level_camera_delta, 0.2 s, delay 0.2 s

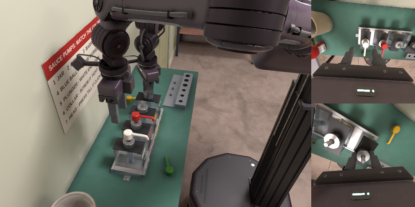R -28 568 761, 0 100 0, -36 0 93, 36. L -99 441 506, 0 100 0, 22 0 98, 51. Base. Camera 1434, 0 63 77, 100 0 0

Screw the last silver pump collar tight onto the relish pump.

R501501499500596500494 L500500500 B500500500
